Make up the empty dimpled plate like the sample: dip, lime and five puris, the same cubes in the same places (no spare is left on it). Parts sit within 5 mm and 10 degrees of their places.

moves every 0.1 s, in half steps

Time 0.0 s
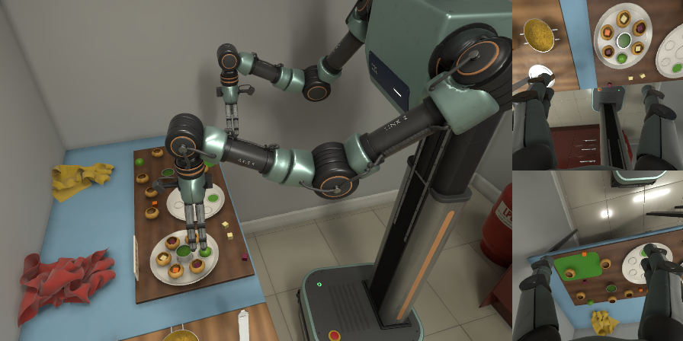C539 R476662519500600500512500401126t500425646i512574647m488574647e551631529 L465652389500600500489500599126t500575645i512426647m488426647e541618393

R502498500t500501500i500499500m500499500 L502498500
R507502507t500509500i500491500m500491500 L510504497
R516510519t500512500i500488500m500488500 L521514492
R529524540t500511500i500489500m500489500 L543530486
R543538561t500508499i500490499m500490499 L563544481
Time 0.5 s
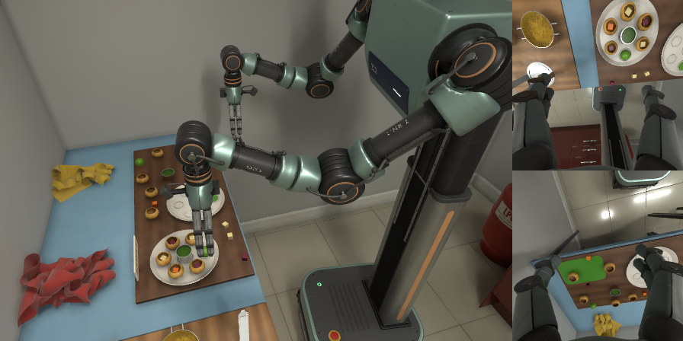C539 R480666525500600500512500401106t500438646i512561647m488561647e555630534 L470656387500600500489500599126t500575645i512426647m488426647e544621393

R552548576t500506500i500489500m500489500 L576556478
R554548578t500506500i500489500m500489500 L580560477
R546540567t500506500i500488500m500488500 L584566475
R532528546t500507500i500489500m500489500 L584566473
R518514523t500508500i500489500m500489500 L582564473
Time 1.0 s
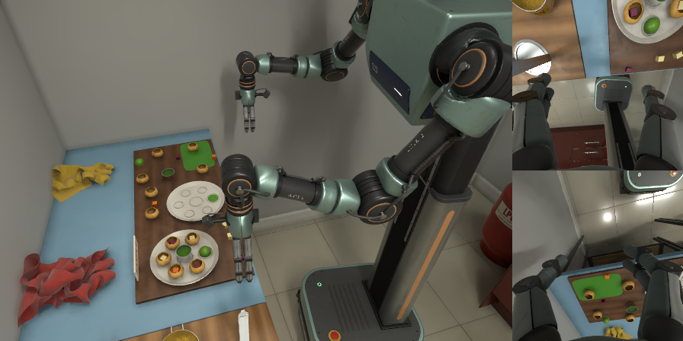C539 R491677542500600500512500401080t500447646i512544647m488544647e569624553 L492673382500600500489500599126t500575645i512426647m488426647e566635391

Rt500508500i500490500m500490500 L584564471
R502500500t500509500i500495500m500495500 L590560475
Rt500509500i500496500m500496500 L595552478
Rt500509500 L597542482
Rt500501499i500495499m500495499 L601534486
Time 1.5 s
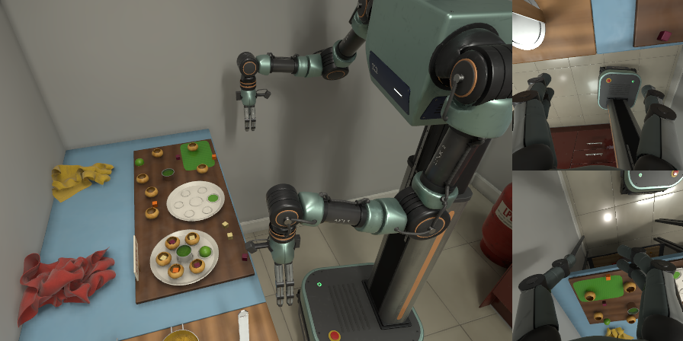C539 R491677543500600500512500401059t500460646i512536647m488536647e570623554 L516687376500600500489500599126t500575645i512426647m488426647e591642385

Rt500510498i500489498m500489498 L605524489
Rt500504500i500497500m500497500 L606514493
Rt500513498i500494499m500494499 L608508495
Rt500499501i500506501m500506501 L608504495
L610500497
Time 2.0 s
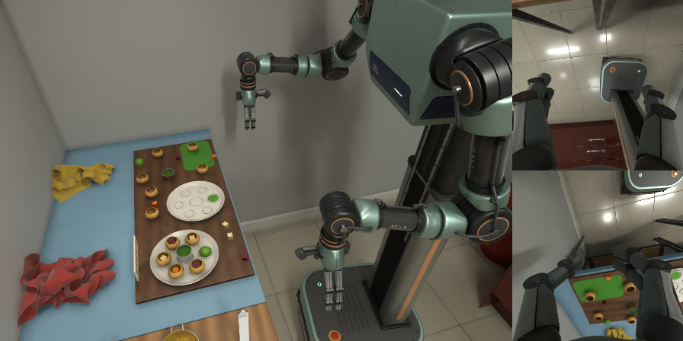C539 R491677543500600500512500401047t500468645i512531646m488531646e570623554 L544690375500600500489500599126t500575645i512426647m488426647e620639380

L606500499
L606506499
L598512498
Rt500499500 L578518498
L550524498
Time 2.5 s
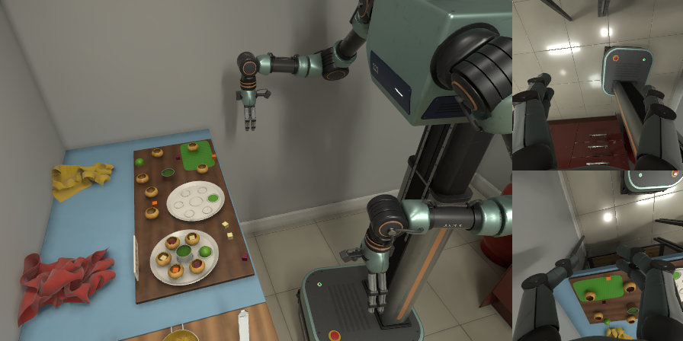C539 R491677543500600500512500401054t500464646i512535647m488535647e570623554 L568693375500600500489500599126t500575645i512426647m488426647e646625373

L522520498
hold
hold
hold
L502500500
hold
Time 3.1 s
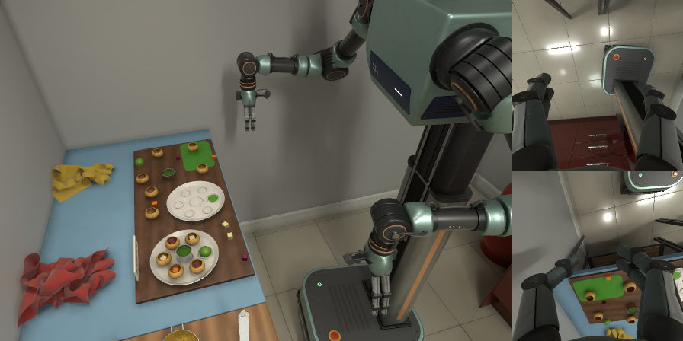C539 R491677542500600500512500401055t500463646i512535647m488535647e570623554 L569695375500600500489500599126t500575645i512426647m488426647e648624373

hold
R504496498
hold
hold
hold
B501498504
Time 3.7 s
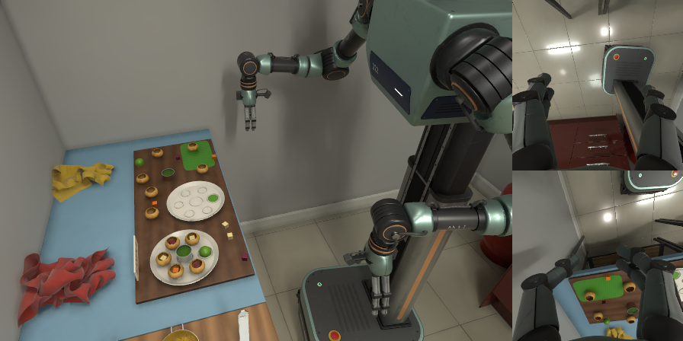C539 R492677542500600500512500401055t500463646i512535647m488535647e570623554 L569695375500600500489500599126t500575645i512426647m488426647e648624374

B504491514
B508482528
B513473542
B516467553
B520460563
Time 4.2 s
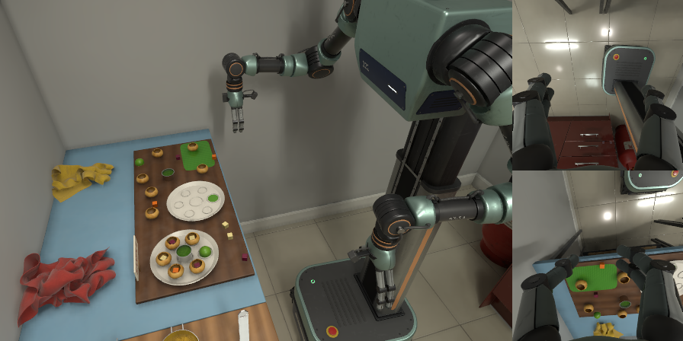C539 R476677537500600500523500403055t500463646i512535647m488535647e552623558 L572695380500600500477500597126t500575645i512426647m488426647e650624388

B522456571
B524455574
B525454576
B524455574
B522457570
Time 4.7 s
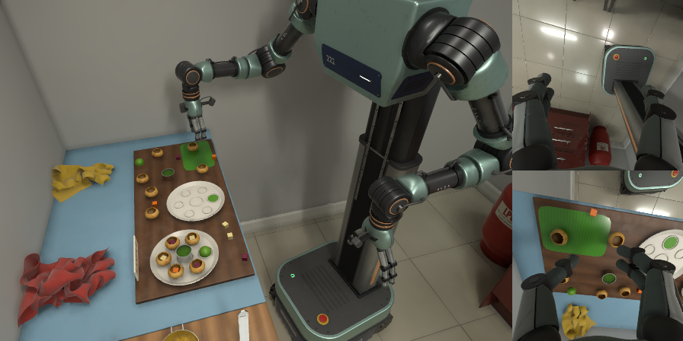C539 R439677520500600500548500412055t500463646i512535647m488535647e507623560 L574695394500600500452500588126t500575645i512426647m488426647e648624422

B520461564
B517466555
B513473545
B509481530
B505490517
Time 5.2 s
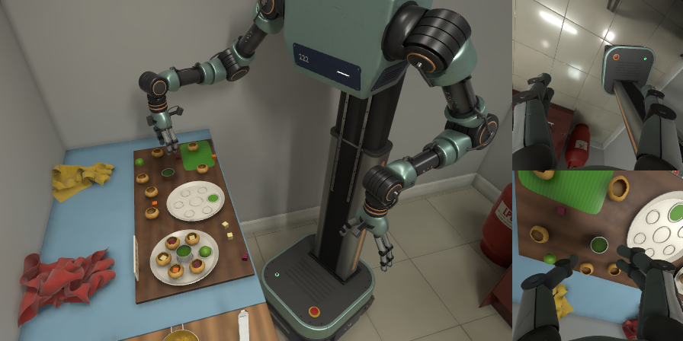C539 R417678502501600500564500423055t500463646i512535647m488535647e477623554 L574695404500600500437500577126t500575645i512426647m488426647e641624445

hold
hold
hold
hold
hold
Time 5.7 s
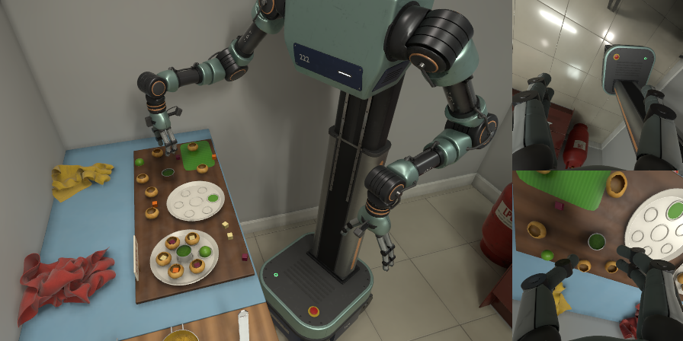C539 R418677501500600500564500423055t500463646i512535647m488535647e476623554 L575695404500600500436500577126t500575645i512426647m488426647e640624446

hold
hold
hold
hold
R502502500 L502504500
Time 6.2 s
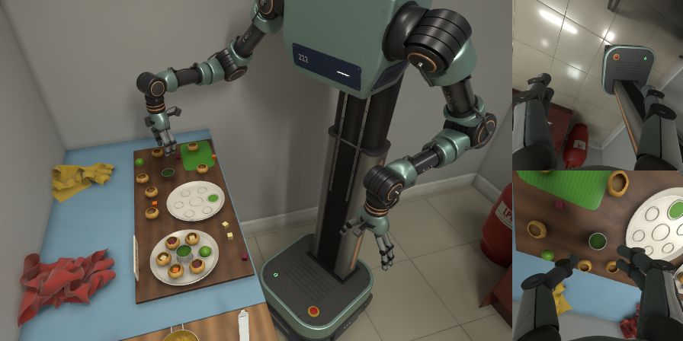C539 R417677501500600500564500423055t500463646i512535647m488535647e476623554 L574695404500600500436500577126t500575645i512426647m488426647e640624446

R502516500e500518500 L502516500e500518500
R502532500e500536500 L502532500e500536500
R502542500e500544502 L502542502e502544500
R500538500e498540502 L502540500e502542500
R502524500e498528502 L502526500e500530500
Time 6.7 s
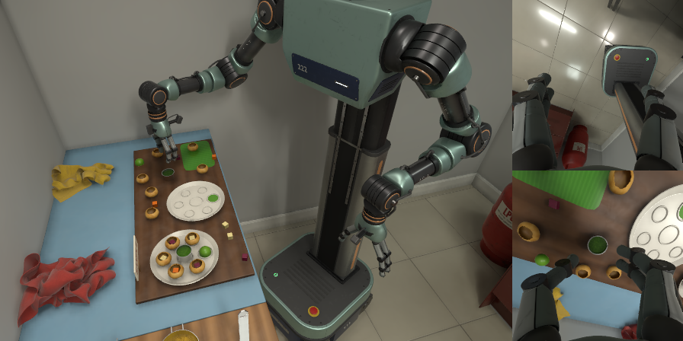C539 R417685501500600500564500423055t500463646i512535647m488535647e476631554 L574704404500600500436500577126t500575645i512426647m488426647e640632446

hold
R502500502
hold
hold
hold
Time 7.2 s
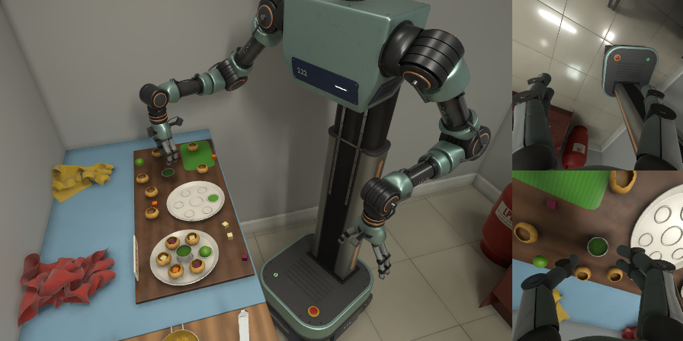C539 R417687501500600500564500423055t500463646i512535647m488535647e476633554 L574705404500600500436500577126t500575645i512426647m488426647e640633446

R500510498500498500500t500499500i500501500m500501500
R498524496500496500500
R493542493500496500500
R491552493500494500500i500501500m500501500
R496548496500494500500
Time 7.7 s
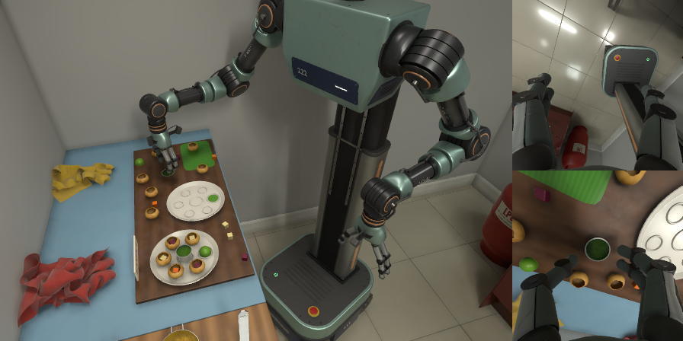C539 R416697500501600500567499426056t500463646i512536647m488536647e478637549 L574705404500600500436500577126t500575645i512426647m488426647e640634446

R500532500500496502500
R502516500
hold
hold
hold
R502510502
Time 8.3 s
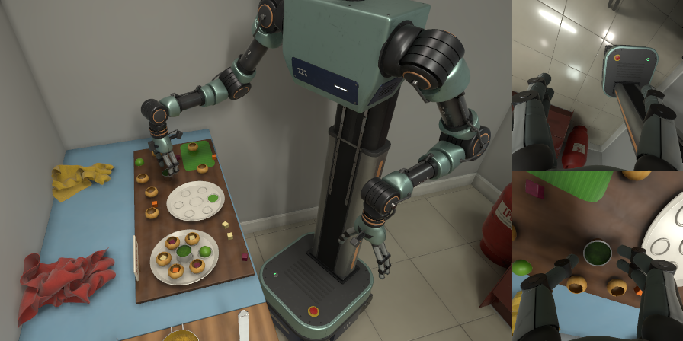C539 R415700500500600500568500427057t500463646i512536647m488536647e479638547 L574705404500600500436500577126t500575645i512426647m488426647e640634446

R502524502500498500500
R502530500
R502526498
R502516500
hold
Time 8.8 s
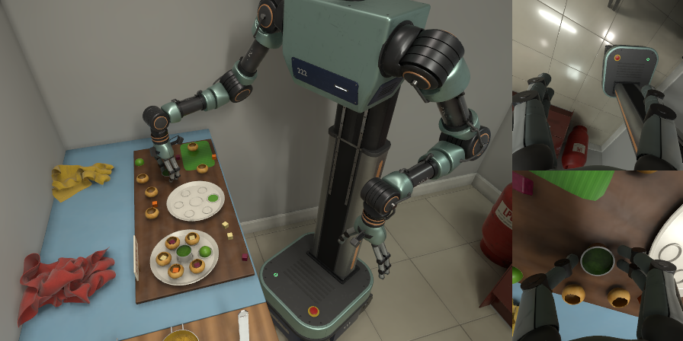C539 R415706500500600500569500427057t500463646i512536647m488536647e480640545 L574705404500600500436500577126t500575645i512426647m488426647e640634446

hold
hold
R500498500t500509500i500492500m500492500
Rt500512500i500488500m500488500
Rt500512500i500488500m500488500
Rt500502500i500498500m500498500
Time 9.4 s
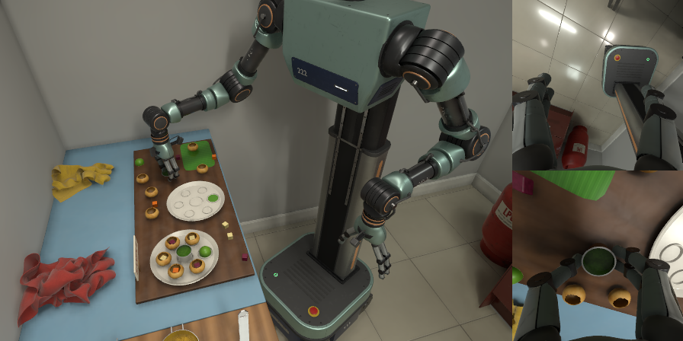C539 R415706500500600500569500427038t500472646i512527647m488527647e480640545 L574705404500600500436500577126t500575645i512426647m488426647e640634446

Rt500505498i500498499m500497499
Rt500507498i500496499m500496499
R502490500
R502476500500502500500t500506499i500494499m500494499
R508464495
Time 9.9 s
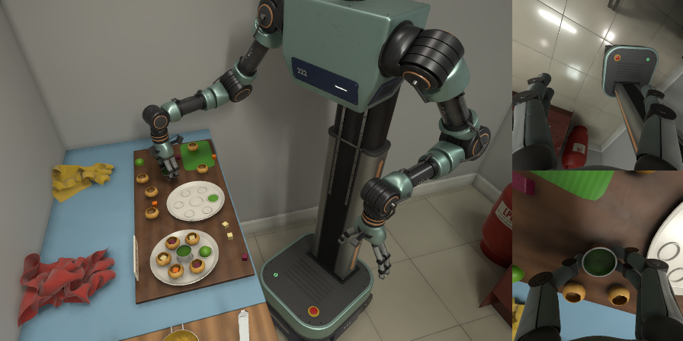C539 R415704500500600500568500427035t500474645i512527647m488527647e480639545 L574705404500600500436500577126t500575645i512426647m488426647e640634446

R517454485t500506499
R531454467500502500500
R550466448
R565480433500502500500
R568490426 L502500500
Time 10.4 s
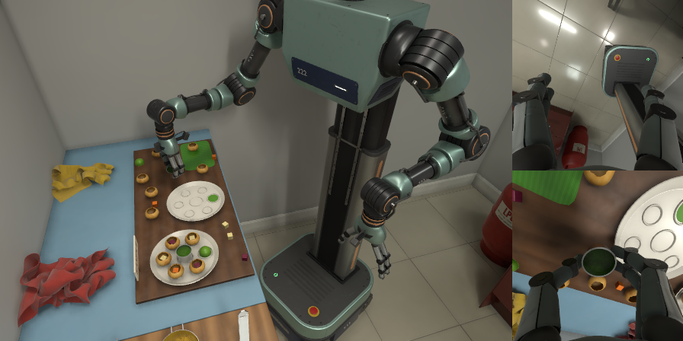C539 R425696489500600500567500426035t500474646i512526647m488526647e485643542 L574705404500600500436500577126t500575645i512426647m488426647e640634446

R570496424500502500500
R568502426
R565510431
R557520437500502500500
R544526452
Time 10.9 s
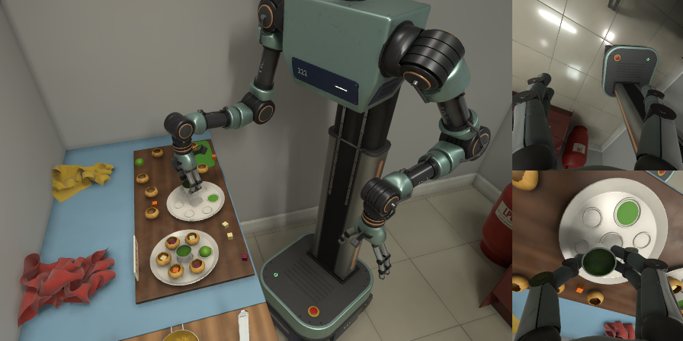C539 R442698470500600500566500425035t500474646i512526647m488526647e502651522 L574705404500600500436500577126t500575645i512426647m488426647e640634446

R526530474
R511524491
R504512500498502500500
hold
hold
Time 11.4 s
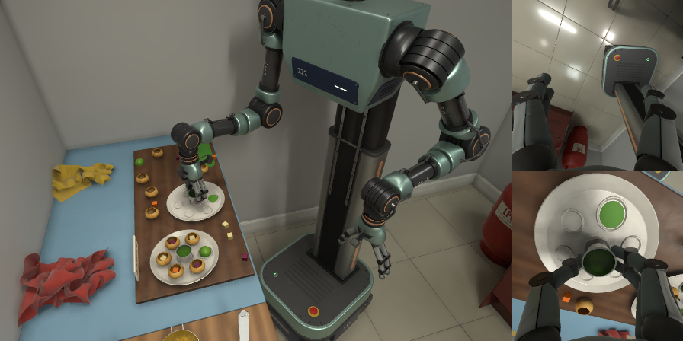C539 R446703467500600500565500424035t500474646i512526647m488526647e506651518 L574705404500600500436500577126t500575645i512426647m488426647e640634446

hold
R500504502
R498510504
R498514506
R500512504
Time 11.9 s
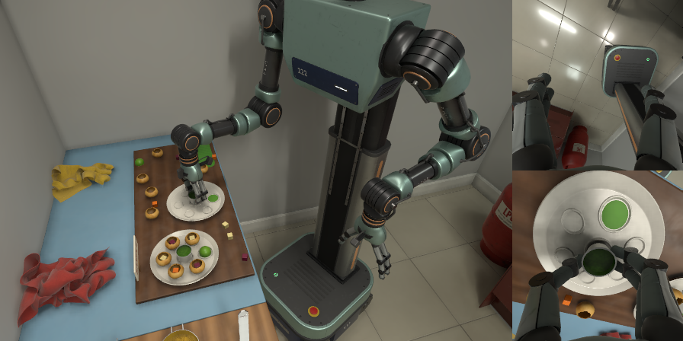C539 R445705467500600500565500424035t500474646i512526647m488526647e506651519 L574705404500600500436500577126t500575645i512426647m488426647e640634446

hold
R502502500
hold
hold
Rt500505499i500496499m500496499
Rt500502500i500499500m500499500
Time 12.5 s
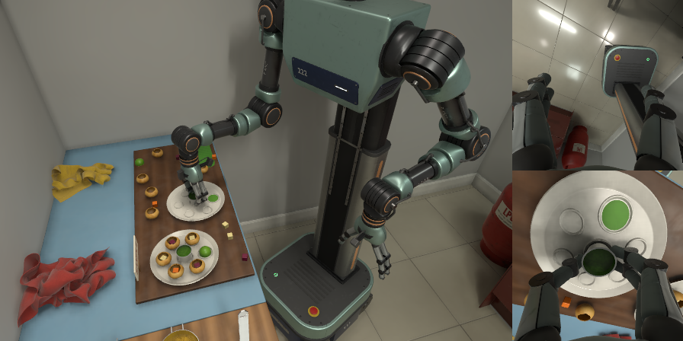C539 R445706467500600500565500424035t500474646i512526647m488526647e506651519 L574705404500600500436500577126t500575645i512426647m488426647e640634446

Rt500499500i500501500m500501500
Rt500498500i500502500m500502500
Rt500497500i500503500m500503500
R500500502t500496500i500504500m500504500
Rt500496500
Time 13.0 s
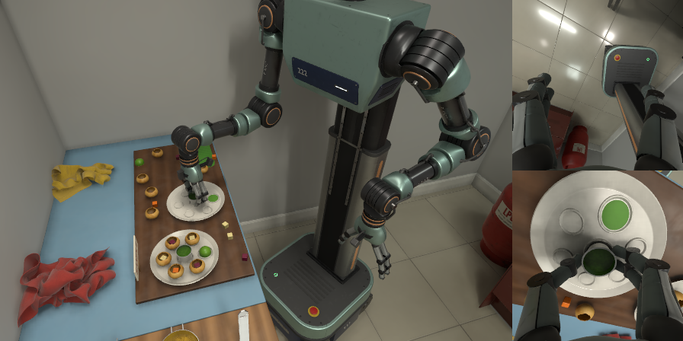C539 R445706467500600500565500424042t500470646i512529647m488529647e506651519 L574705404500600500436500577126t500575645i512426647m488426647e640634446

hold
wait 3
R502498500
R502496500
hold
R500494502
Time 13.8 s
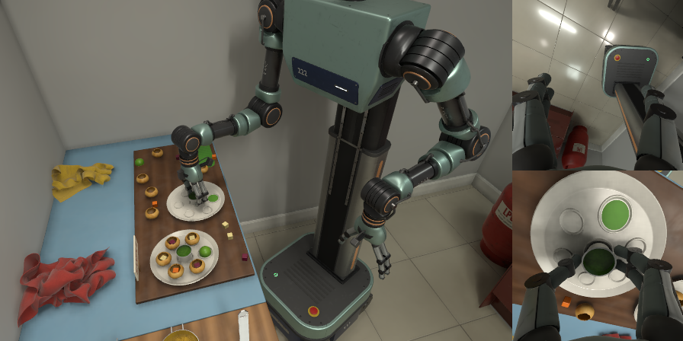C539 R445706467500600500565500424047t500468646i512531647m488531647e506651519 L574705404500600500436500577126t500575645i512426647m488426647e640634446

R500482502
R498466504500502500500
R485456513
R468458529500502500500
R446468549
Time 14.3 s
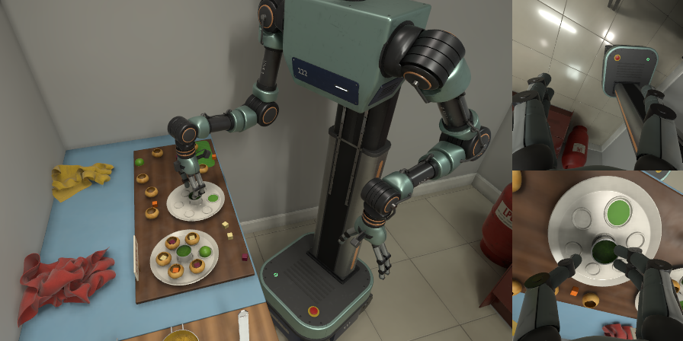C539 R442698470499600500564500424047t500468646i512531647m488531647e502651522 L575705404500600500436500577126t500575645i512426647m488426647e640634446

R427480566500502498500
R420490575500504498500
R420496573
R420498573
R421498571500502502500
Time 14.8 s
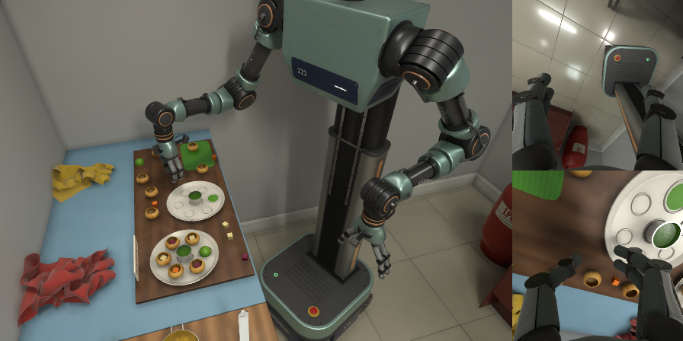C539 R422695488501600500563499422047t500468646i512531647m488531647e482642539 L574705404500600500436500577126t500575645i512426647m488426647e640634446

R419496571
R420498573500502500500
R422498573500504500500
R421498571
R421498571
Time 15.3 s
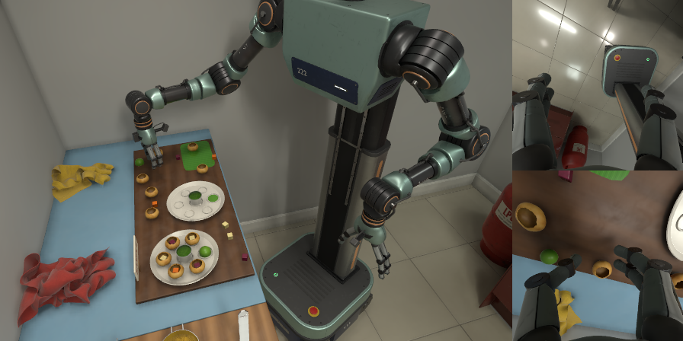C539 R400695507501600499561499421047t500468646i512531647m488531647e469632546 L574705404500600500436500577126t500575645i512426647m488426647e640633446

R421500571500502502500
R423508568
R435518559502502502500
R455524542502502502500
R480526520502502500500
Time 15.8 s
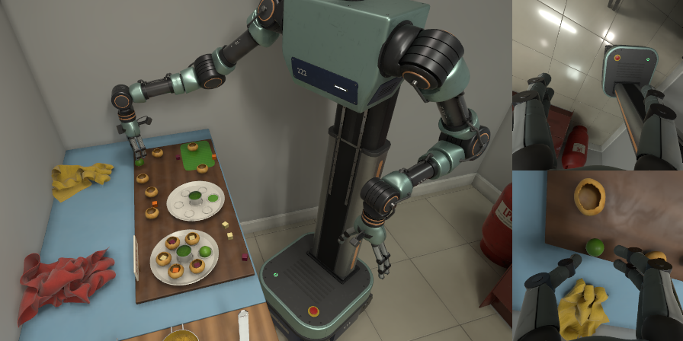C539 R381699523500600499559499419047t500468646i512531647m488531647e457624540 L574705404500600500436500577126t500575645i512426647m488426647e640633446

R495516506
R502504502500502502500
hold
hold
R504508498t500501500i500499500m500499500
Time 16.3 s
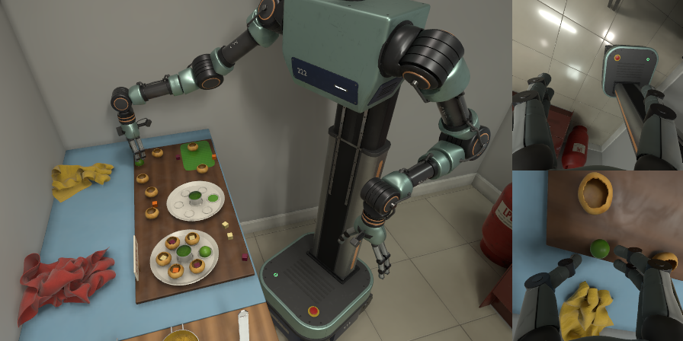C539 R381701524500600500558500419047t500468646i512531647m488531647e457624538 L574705404500600500436500577126t500575645i512426647m488426647e640633446

R504520498
R504526498
R504526500
R504522500
R502516500
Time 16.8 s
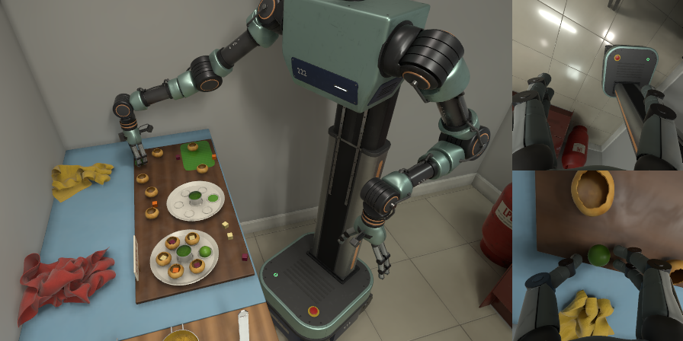C539 R381708524500600500558500419045t500469646i512531647m488531647e456624534 L574705404500600500436500577126t500575645i512426647m488426647e640634446

R502506500
hold
hold
hold
Rt500509500i500492500m500491500
Rt500513500i500488500m500488500
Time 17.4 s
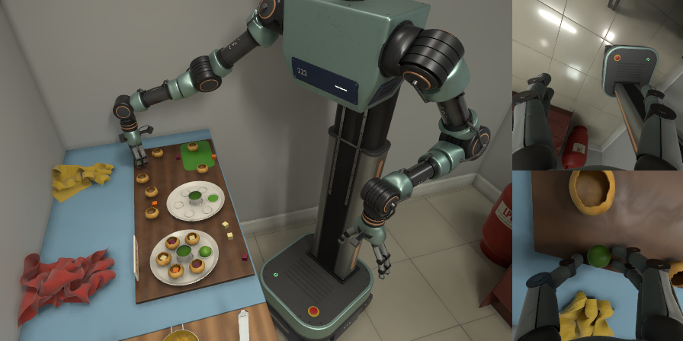C539 R381709524500600500558500419038t500472646i512527647m488527647e455624533 L574705404500600500436500577126t500575645i512426647m488426647e640634446

Rt500513500i500488500m500488500
Rt500504498i500497499m500497499
Rt500505498i500498499m500497499
hold
R504492500t500506498i500496499m500496499
